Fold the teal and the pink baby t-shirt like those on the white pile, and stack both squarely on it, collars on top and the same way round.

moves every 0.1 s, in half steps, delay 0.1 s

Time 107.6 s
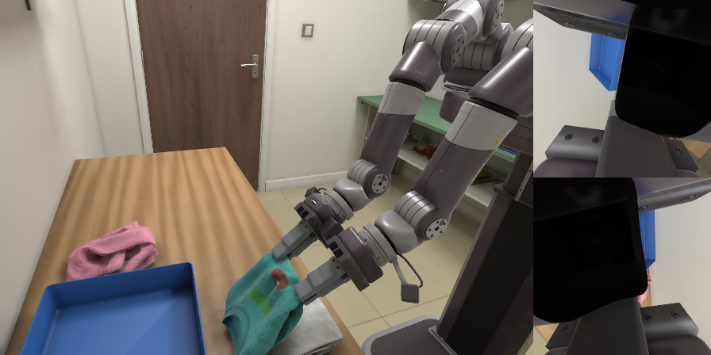C527 R512606367426557464447418479006e582513411 L522605342421557477553582521004e597510361

R523520507 L524520506
R527524509 L527524507
R527522507 L527522509
R526522506 L525522508
R525522508 L523520507
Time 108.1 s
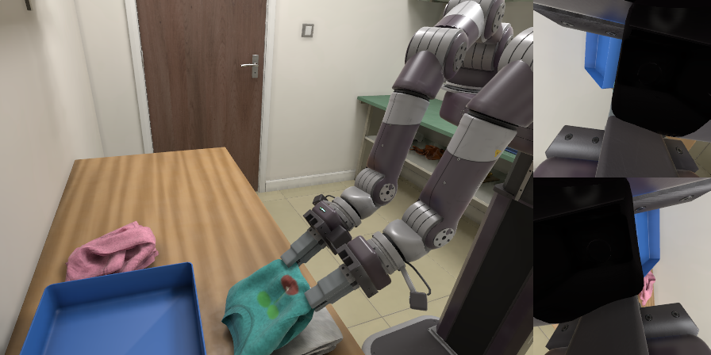C527 R518611369426557464447418479006e583516411 L527611343421557477553582521004e598513362

R522520509 L523520507
R522518509 L525520508
R522518509 L522518509
R522518509 L520516508
R520514508 L520514508
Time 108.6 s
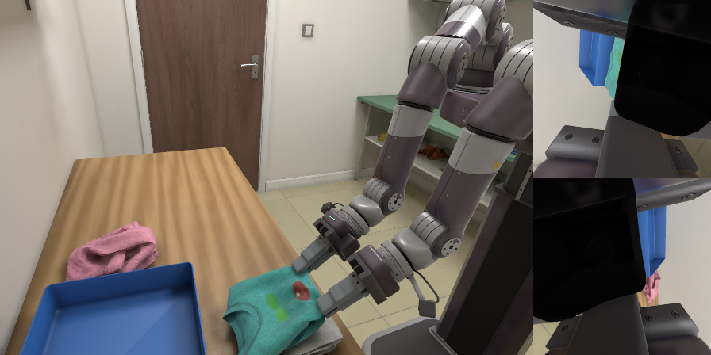C527 R523616371426557464447418479006e585519410 L533616345421557477553582521004e598517363

R521514507 L520514508
R520514508 L520514508
R518514508 L520514508
R518514508e511514505 L518512508
R517510507 L517512507
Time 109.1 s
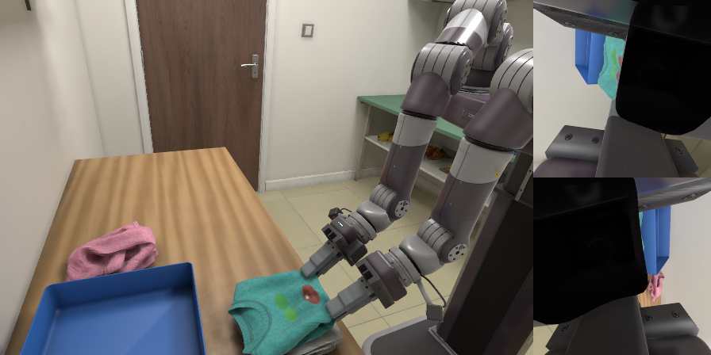C527 R528621373426557464447418479006e587523409 L538621347421557477553582521004e599520364

R511504505
L504500502
hold
hold
hold
R502498501
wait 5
R502498501500500500506 L502498501500500500510
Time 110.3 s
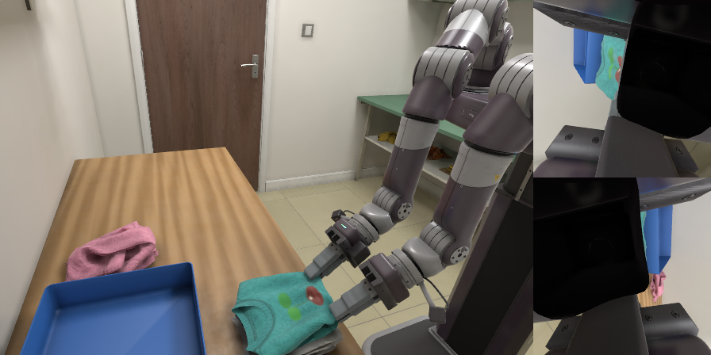C527 R530623373426557464447418479006e589524410 L540622348421557477553582521004e599522364

R501498503 L503498503500500500508
hold
hold
hold
hold
R502498501498500499512 L502498501500500500512
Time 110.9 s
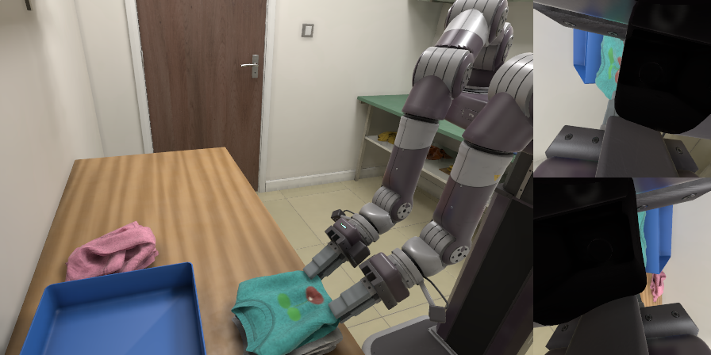C527 R530623374426557464447418479012e589524410 L540622348421557477553582521012e599522364

R504498502
hold
hold
R506498502 L506498502
R511498505 L513498505
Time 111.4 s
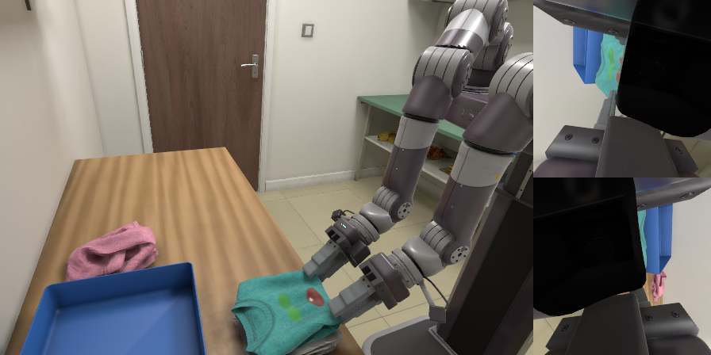C527 R530623374426557464446418480024e588524410 L540622348421557477553582521024e599522364

R520496508500500500504 L522496509500500500504
R530494512 L530494512
R531494513500500500506 L531494513
R530496512 L530494512
R526492511501500498509 L525492508501500498505
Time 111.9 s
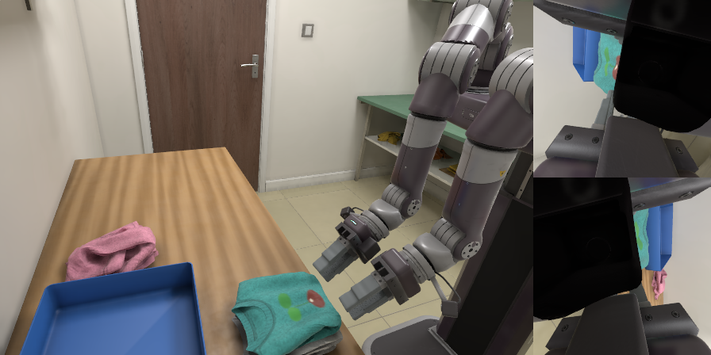C527 R537622376427557464446418480028e591522409 L547622351422558477554582521028e600520366

R520488510499500493500 L519488506502500494500
R515482511498498488500 L518482503506500492500
R512474512496498488500 L519476501506500490500
R512468514497498486504 L517468501506500490505
R510462513499498487500 L516462498506498490500
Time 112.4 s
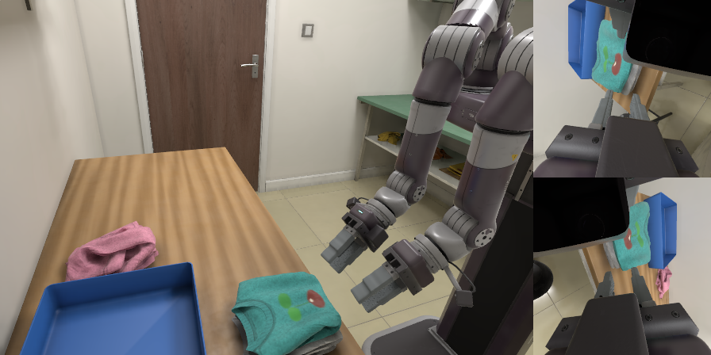C527 R541618379431562462440422480033e591515410 L551618352425563479558578524033e600513366

R507458514499498487503 L513458495505498489500
R505454515496498488500 L511454494504500491500
R502462512498500490500 L509462495505500493500
R502480505 L505480498
L501494498501500498503
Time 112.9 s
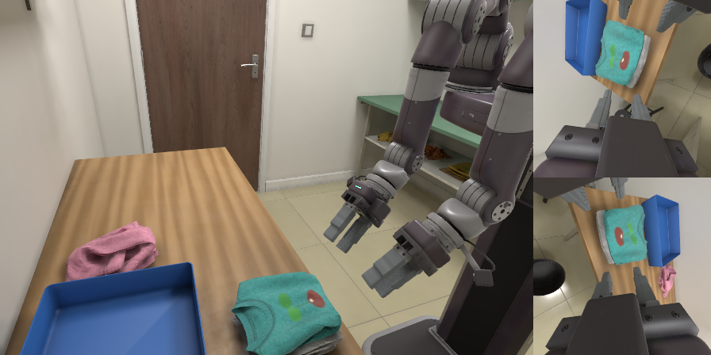C527 R543608382439569460432429481040e589500415 L555607351431570482564571528038e602498363

hold
hold
hold
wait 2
Re498500504 L501498503e499502502
Re500502504 Le500502500
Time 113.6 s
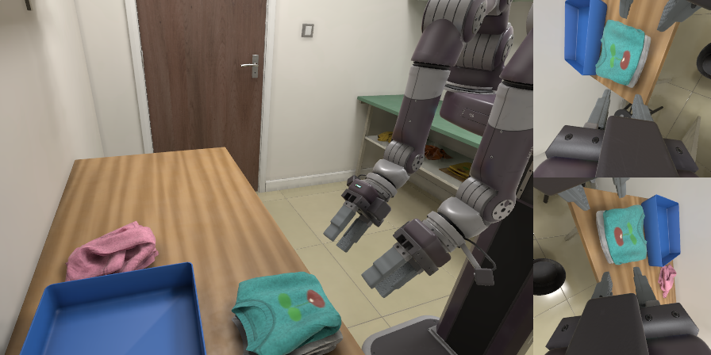C527 R543607382440569460432430481040e589500415 L555607351431571482565570529041e602498363

R499496502e502502505 L502496501e502502501
Re500500504 Le504502500
hold
Re499502502 Le500502500
Re499502502 Le500502500
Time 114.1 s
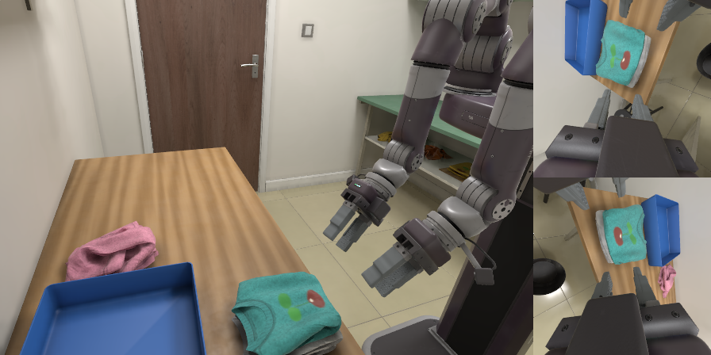C527 R542607382440569460432430481040e589500416 L555607351431570482565570529041e603497363

hold
Re499500502 Le500502500
hold
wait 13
R491496496494510493500 L490496498509490499500
R478496491487520484500 L477496493520480500500
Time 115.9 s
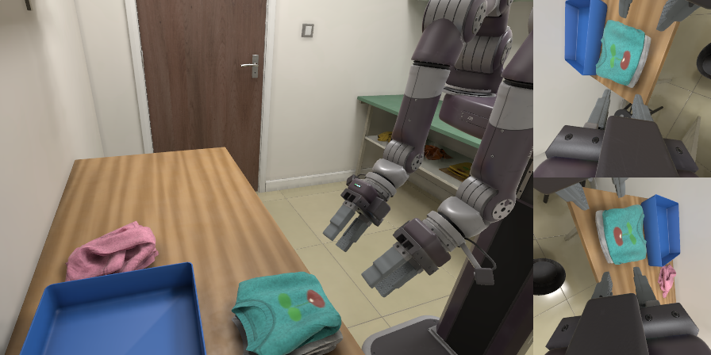C527 R542607382440569460432430481040e590500416 L555607351431570482565570529041e603497363

R474496489484524480500 L473498491522476498500
R475494487484524482500 L473496491522474498500
R477494488485524483500 L475496492522474498500
R476494490486524481500 L475494492522476500500
R474494489484524480500 L475494492523476501500
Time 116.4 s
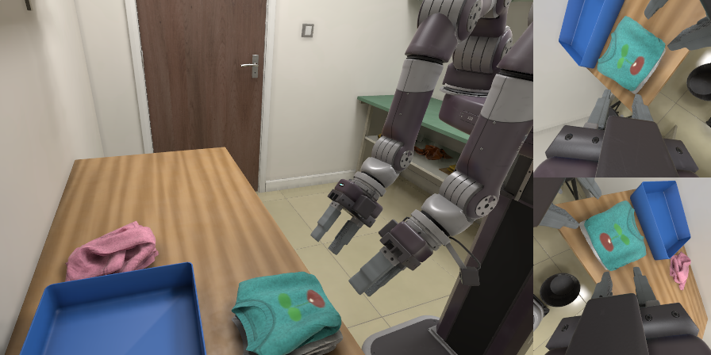C527 R536606379443574463420441506040e587499416 L547606348436575482556562556041e602496362

R474494489484524482500 L473494491523476501500
R474496489485524483500 L473496491522476498500
R476496490485524483500 L475496492522476498500
R476494490485524483500 L475496492522476498500
R476494490486522481500 L475496492522476500500
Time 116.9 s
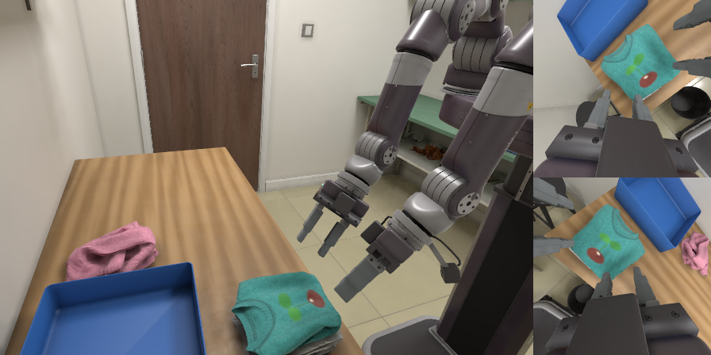C527 R528606376448578465415458533040e584500417 L540606345440578484540547579041e601496361

R474494489484522480500 L473494491522476500500
R478496491485522483500 L477494493520478500500
R487494495490514492500 L487496495513486499500
hold
R502498501500500500500
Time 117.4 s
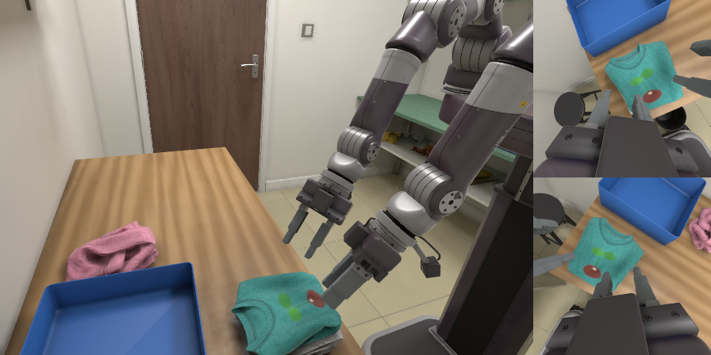C527 R522605373453581464418476553040e581502418 L533605343443581487522531592041e600498359

hold
L501498503
hold
R502496501
Re502502501 L502496501e500502500
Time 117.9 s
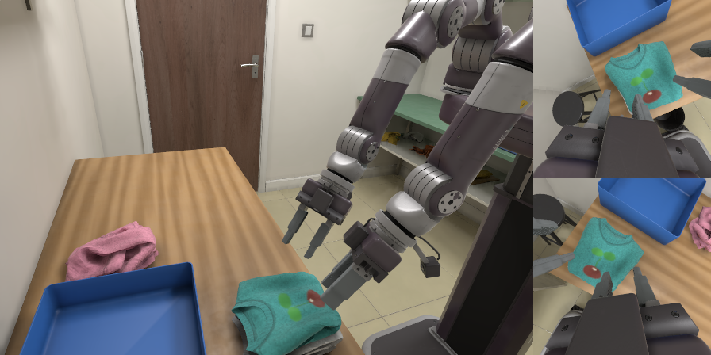C527 R522605373453581464418476553040e581502418 L533605343443581487522531593041e600498359

Re504504502 Le504504500
Re503506503 Le506506500
Re505506504 Le506506500
Re503506503 Le504504500
Re502504501 Le503504499
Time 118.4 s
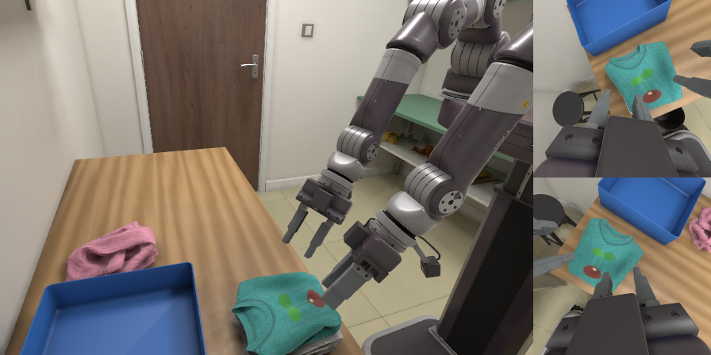C527 R522605373453581464418476553040e582502419 L533605343443581487522531593041e601498359

Re500504500 Le503504499
Re502504501 Le503504499
hold
R502496501e500502500 Le500502500
Re500502500 Le500502500
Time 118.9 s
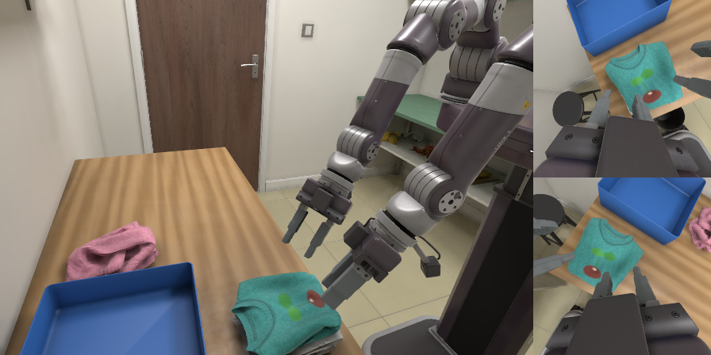C527 R522605373453581464418476553040e583503419 L533605343443581487523530593041e602499359

Re500504500 Le500504500
hold
Re500504500 Le500502500
Re500504500 Le500502500
hold
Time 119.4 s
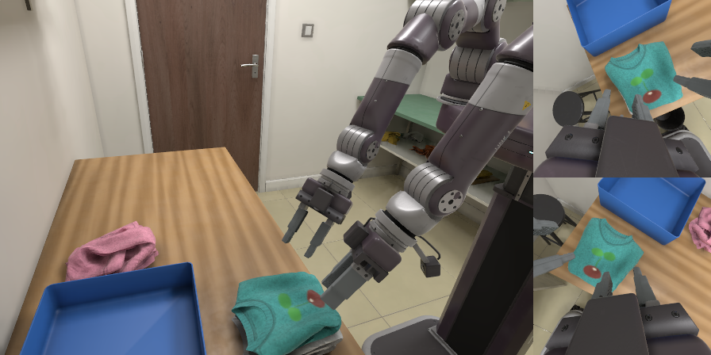C527 R522605373453581464418476553040e583503420 L533605343443581487523531593041e602499359

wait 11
L502496501
hold
hold
hold
R476482490502502494500 L474482494502498494497
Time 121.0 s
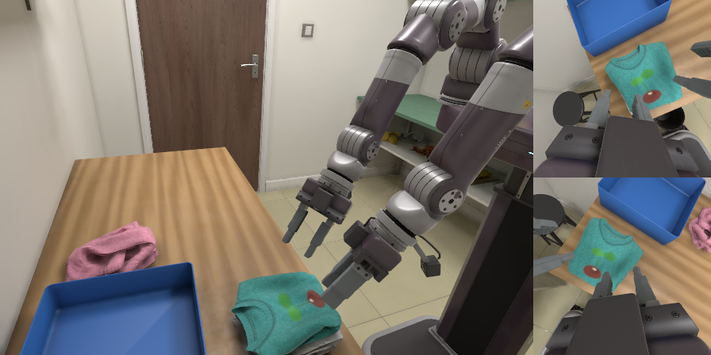C527 R522605373453581464418476553040e583503420 L533605343443581487522531593041e602499359

R451466482507506488503 L449466487505496487500
R448464480508506486500 L446466484507494483500
R455470483506508485500 L454470485508492486500
R464474487499518487500 L464474487509484493500
R472476490491526490500 L472478490513474499500
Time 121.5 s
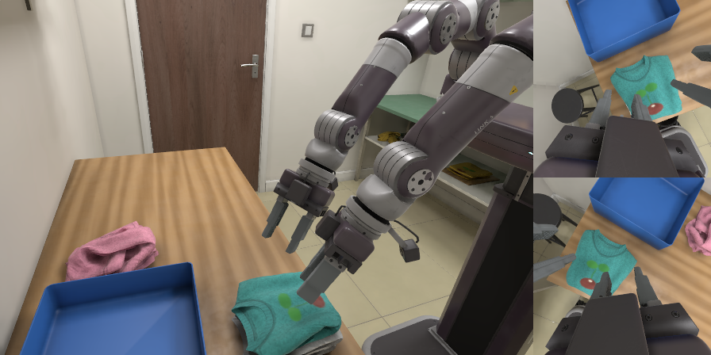C527 R511598368461587470419482555043e579505418 L522598340452587489521523595038e600500358

R475480492489528491500 L475480492514470502500
R475482492489530491500 L475480492514470504500
R478484491489530491500 L478484491516470504500
R482486492489530491500 L480486492516470502500
R485488494489530491500 L483486493514472502500
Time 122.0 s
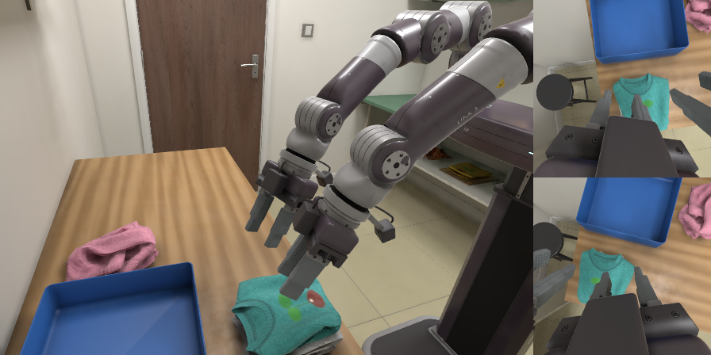C527 R503593365462588472435496576043e575509417 L515593337454588489495510599038e598504357

R488490497489530491500 L488488497514472502500
R492490499489530491500 L492492499516470502500
R496492498489526491500 L496494498514472502500
R500498500492516492500 L501498498508482501500
hold
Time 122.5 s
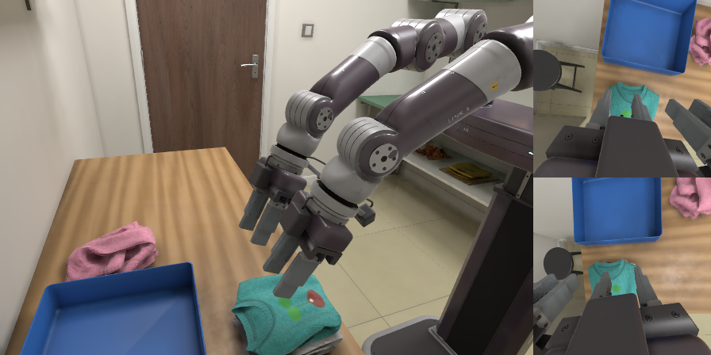C527 R500591364463589474459510591043e574513416 L511591336456589490468495594038e596508357

hold
hold
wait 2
R506496502
hold
hold
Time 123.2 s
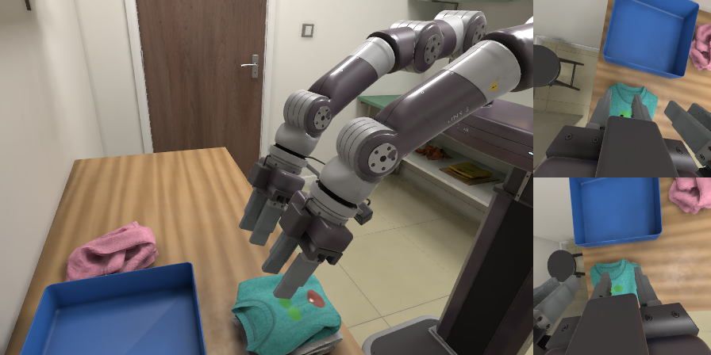C527 R500591364464589473462512592043e574513416 L511591335456589489465494594038e596508357

hold
R502498501
R504508502e498512499 L503506503e498514499
R504522502e498526499 L503522503e501530498
R504536502e498542499 L502538501e499546497
R501548503e498552499 L503548499e497552497
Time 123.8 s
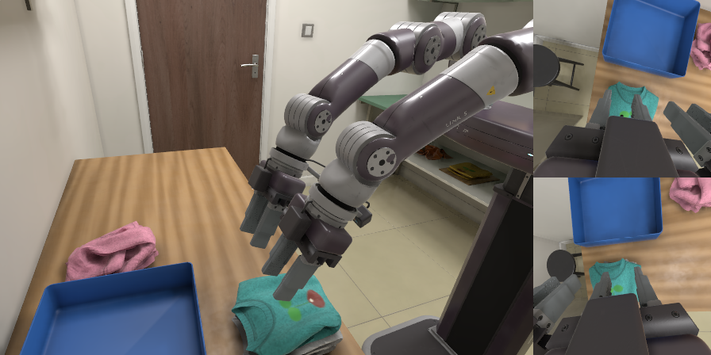C527 R500594364463589473461512592043e574515416 L511594336456589489465494594038e596510357

R501540503e498546499 L502540501e498544499
R502530501e500538500 L504530502e498538499
R504526502e500538500 L504526502e500536500
R504530502e500540500 L504530502e498540499
R502530501e498538499 L502532501e501542498
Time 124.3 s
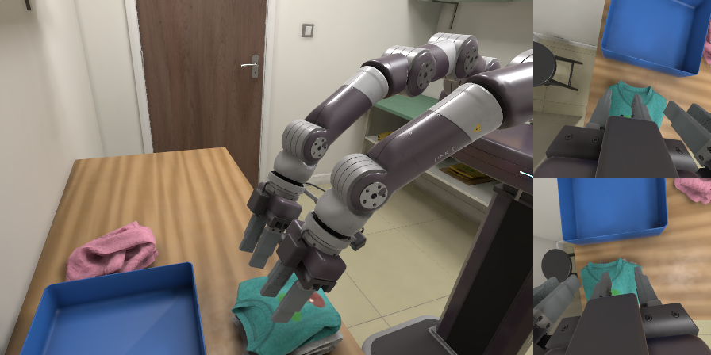C527 R500605364464589473461512592043e574526416 L511605335456589489465494594038e596521357

R502532501e498540499 L502532501e501542498
R502532501e500540500 L502532501e501540498
R503522503e500534500 L504522502e498532499
R503508503e502520501 L504508502e501520498
Le500512500
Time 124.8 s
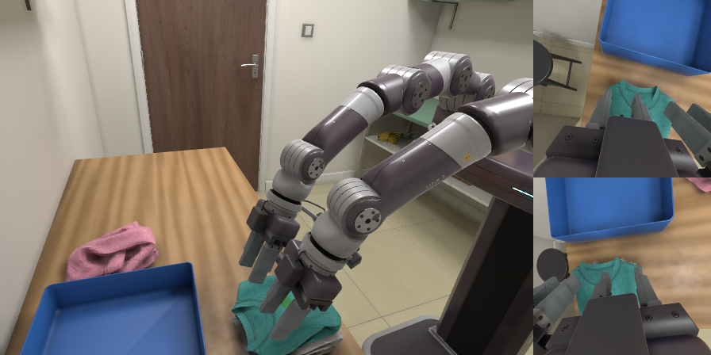C527 R500613364464589473461512592043e574535416 L511613335456589489465494594038e596530357

R504498502
hold
hold
R496514498503502503500 L494514498
R489528495507502505497 L487526495498500499500
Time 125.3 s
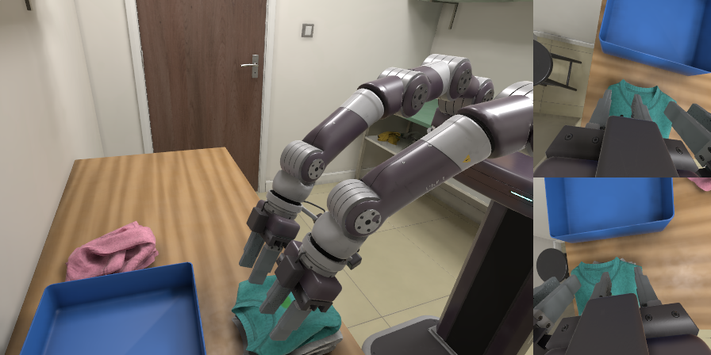C527 R500614364463589474462511592043e574535416 L510614335456589489465494594038e596530357

R487534495508502506500 L485532494496500500500
R489530495508502506500 L487530495496500500497
R493526497507502505500 L491524496496498500500
R498524499507502505500 L496522498496498500500
R501520503 L500520500
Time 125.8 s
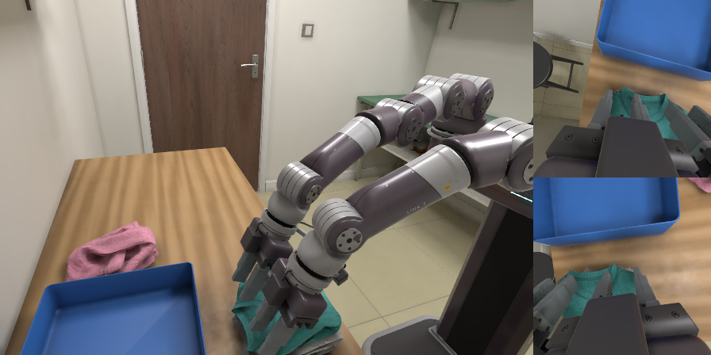C527 R496623362459589481463503593040e573551413 L506622334457589486464497593035e594543357

R503518503501502503500 L502518501
R503516503 L504516502
R506514502 L504514502
R506506502 L504508502
hold
